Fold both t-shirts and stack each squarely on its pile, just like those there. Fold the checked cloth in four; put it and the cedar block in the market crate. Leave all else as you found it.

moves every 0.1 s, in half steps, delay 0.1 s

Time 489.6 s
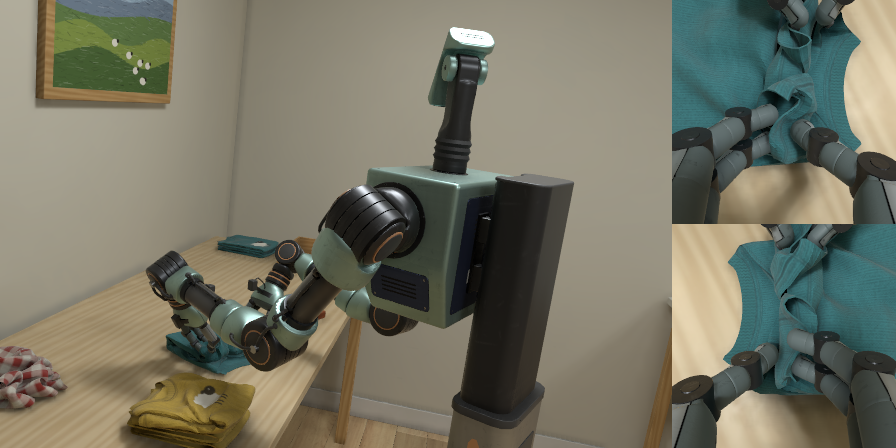C511 R462647614464581455422500563012t500484646i512513647m488514647e549615597 L442647596534584542578500437014t500516645i512485646m488485647e485609524

R506496495t500497500i500504500m500503500 L506496495t500504500i500496500m500496500
R506498495t500495500i500506500m500505500 L506498495502500499500t500504500i500496500m500496500
R506498495498500501500m500503500 L508500494i500497500m500497500
R509498492 L511498491
R511498491497500503500 L517496489502500499500
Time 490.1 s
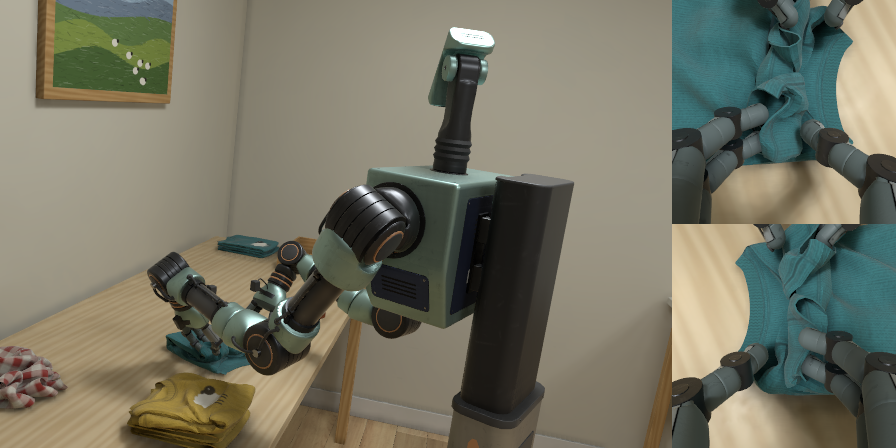C511 R463647613463581454422500563025t500478646i512520647m488521647e551616596 L443647595534584542578500437025t500522645i512480646m488480647e487611522

R516498487 L525498483
R519498485495498504500 L529498476503500497500
R520498484494498505500 L531496475505500496500
R520496486492500506500 L530498473505502496500t500501500i500499500m500499500
R515494490494500505500 L523496481503502497500
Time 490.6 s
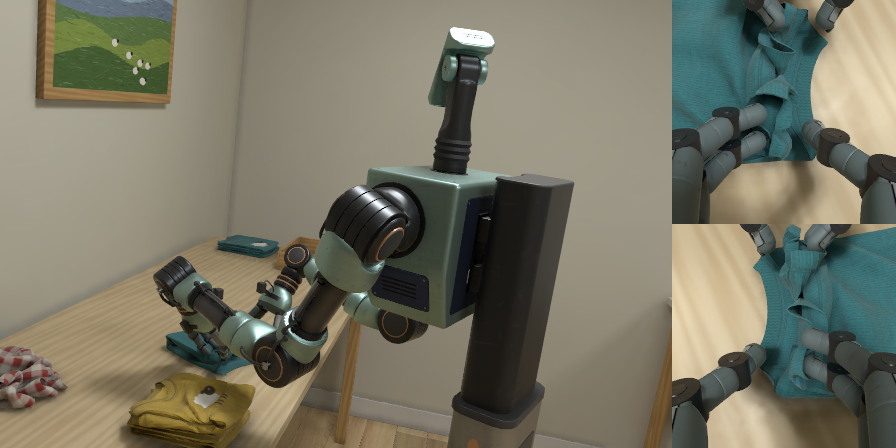C511 R467647610461578451422500562026t500478646i512521647m488521647e554618595 L449647591535582544578500438026t500522645i512479646m488479647e491614519

R509492495495500504500t500498500i500502500m500502500 L514492489503500497500t500502500i500498500m500498500
R503478503497500503500 L502474496i500498500
R499462508t500497500i500503500m500504500 L492462499500500500500t500503500i500497500m500497500
R494454512502500499500t500497500i500503500 L484456503498500501500i500497500
R491462515505500496500t500497500i500503500m500503500 L483462504497500503500t500503500i500497500m500497500
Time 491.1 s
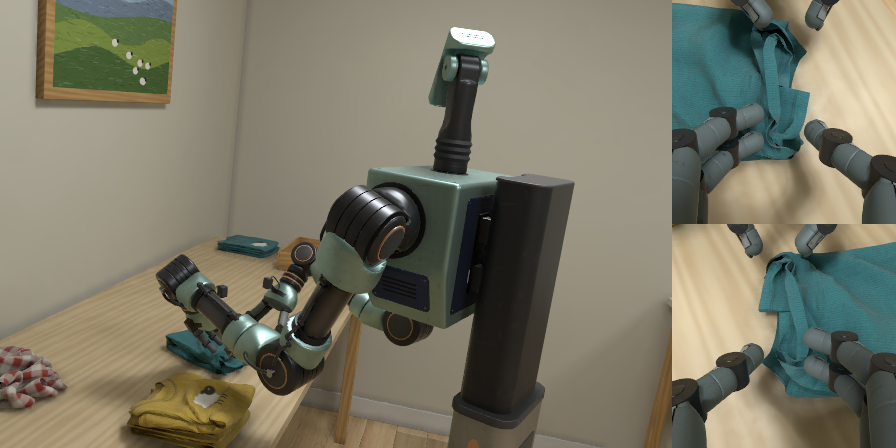C511 R468642610459575449422500563031t500475646i512523647m488524647e555618597 L451641588536581546578500437032t500525645i512476646m488476647e491615517

R488476517506500495500 L482474507494500502500
R487488519506500492500t500498500i500502500m500502500 L479488509493502503500t500502500i500498500m500498500
R482494519510498490500 L477496513491502505500
R476494522511498488500t500498500i500502500m500502500 L474496519491502505500t500502500i500498500m500498500
R472496526511498488500i500502500 L471496524491502505500
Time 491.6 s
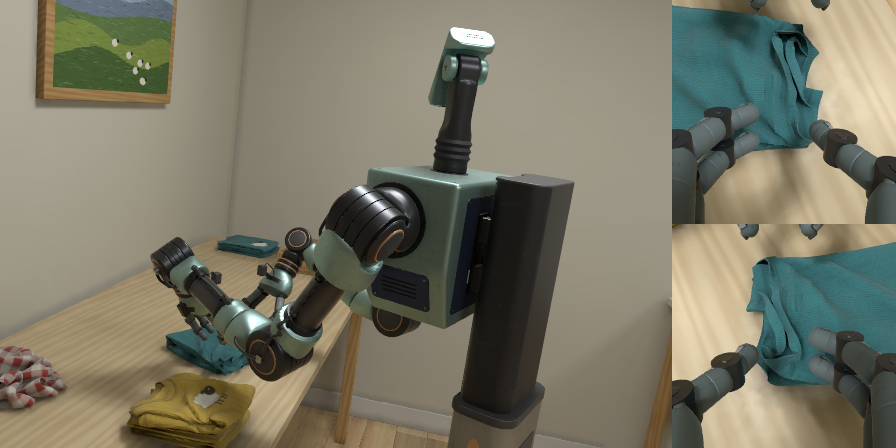C511 R465638615463580453422501562037t500472646i512526647m488527647e549615599 L446637590535584541577499437037t500528646i512474647m488474647e487611521

R470496527511498488500t500498500i500502500m500502500 L467496526489502506500t500502500i500498500m500498500
R466496528513498487500i500502500 L467496529489500506500
R466496528513498487500t500498500m500502500 L467496529489500506500t500502500i500498500m500498500
R467496526511500488500 L470496527491500505500
R472496523509500492500i500501500 L475496523493502503500
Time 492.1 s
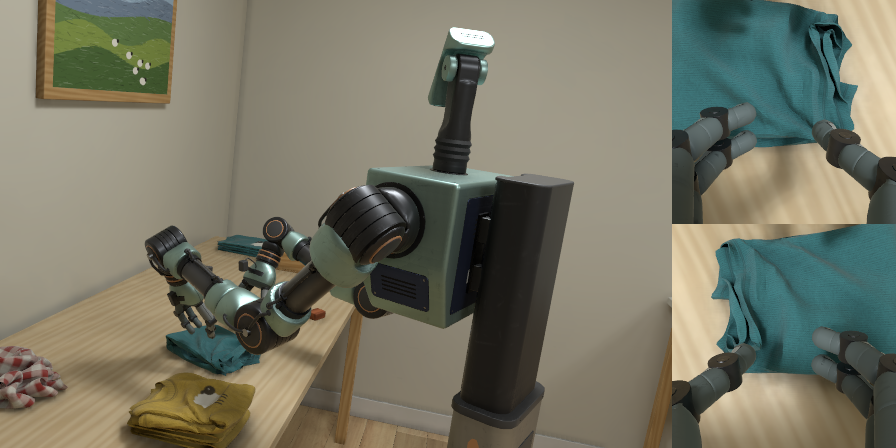C511 R456637623475589461421505561042t500470646i512529647m488529647e535605605 L436637598531590532577496436043t500530646i512471647m488471647e478600531

R479496515506500495500 L481496518495502504500
R488496510505500496500 L487496513
R494498505 L494498505498498501500
hold
hold
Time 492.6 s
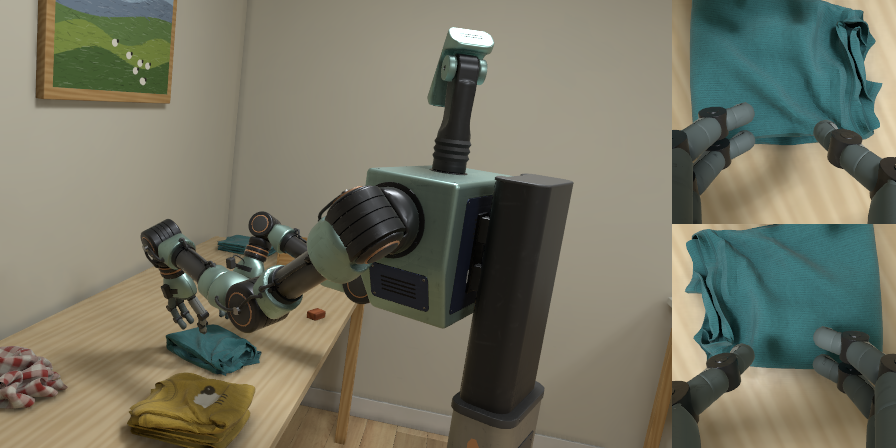C511 R452637626479591465421506561044t500469646i512530647m488530647e531601607 L432637602530591528576495435044t500531646i512470647m488470647e475595534

hold
B504500500
B515499500
R500498500 B529498500
B538497500
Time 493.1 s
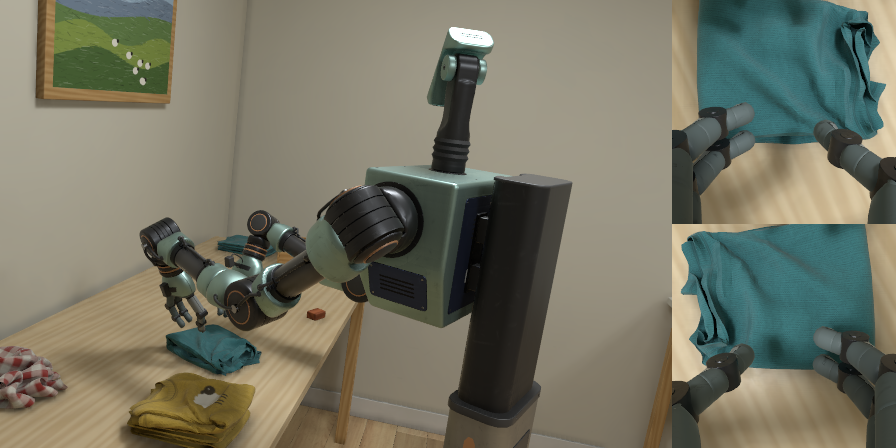C511 R450636628478591465421505561044t500469646i512530647m488530647e530601609 L430636604530591529577495436044t500531646i512470647m488470647e473595536

B539497500
B531498500
B516499500
hold
hold
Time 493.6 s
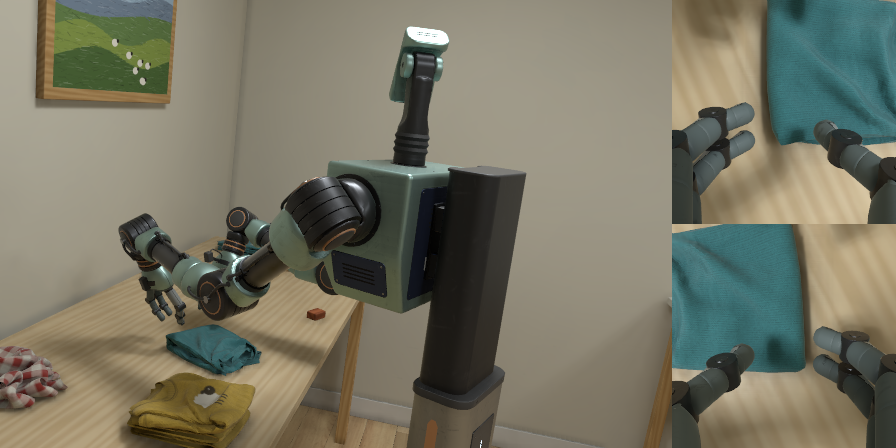C511 R436638639479591465421506561044t500469646i512530647m488530647e517601619 L416638615530591528576494436044t500531646i512470647m488470647e460596546

hold
hold
hold
hold
hold
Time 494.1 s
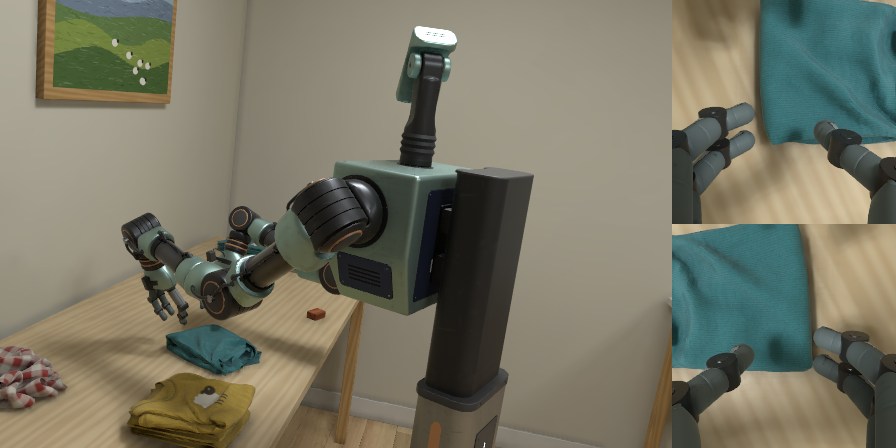C511 R437638638479591465421506561044t500469646i512530647m488530647e517601619 L417637614530591528576495436044t500531646i512470647m488470647e460595545

hold
hold
hold
R500504500 L500504500
R500510500 L501510502
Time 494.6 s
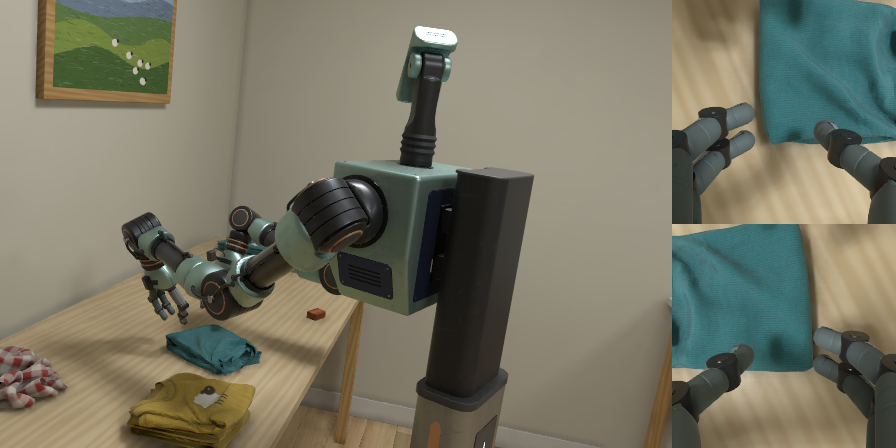C511 R438638638479591465421505561044t500469646i512530647m488530647e517601619 L418637613530591528576495436044t500531646i512470647m488470647e460595545

R499518498 L504518502
R500524497 L507524502
R499528498 L505528503500500503500
R499528498503500500500 L504528502
R497528500 L504528502
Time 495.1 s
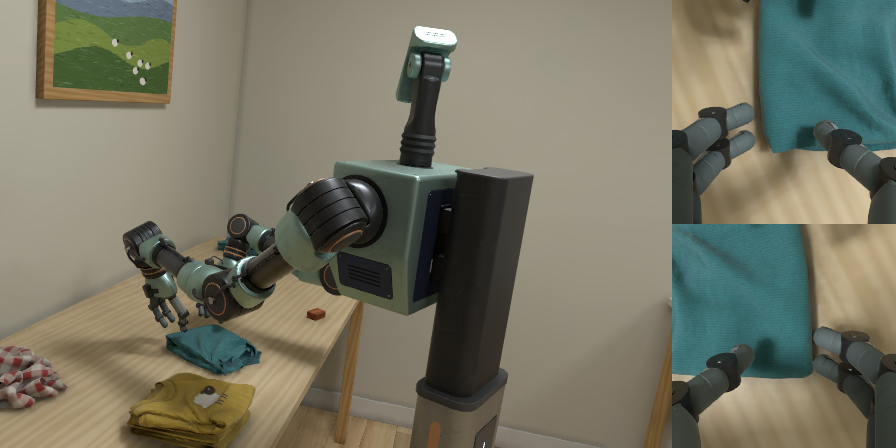C511 R437644638479591465421505561044t500469646i512530647m488530647e518601618 L418644615529591528576495436044t500531646i512470647m488470647e461596546

R497528497 L504528502498500501500
R499528498 L504528505
R499526498 L504526505
R499522498 L504520502
R499514498 L504514502
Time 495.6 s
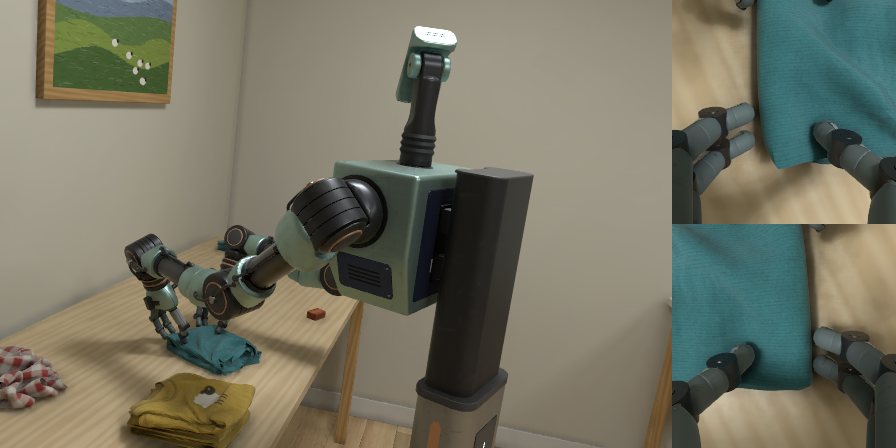C511 R436652638479592466421505561044t500469646i512530647m488530647e518601619 L419651616529592527576495436044t500531646i512470647m488470647e461596546

R502506499502500499500
hold
L502498499
hold
Rt500500499
hold
R500500497 L503500497
R500502497 L504502499
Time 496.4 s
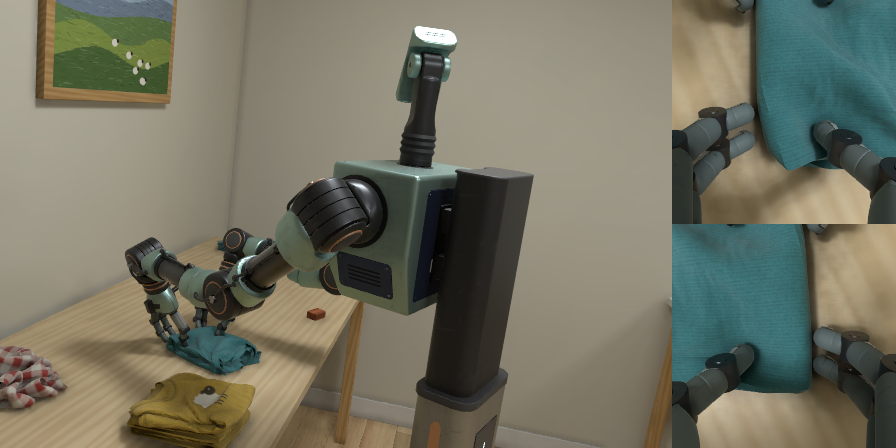C511 R436653638480592466421505561044t500469645i512530647m488530647e518601619 L419653616529592527576495436044t500531646i512470647m488470647e461596546

R500504497 L504504499
R500504497 L504504502
R500506497 L504504502
Rm500501500 L503504500
R502504496 L504504499m500499500
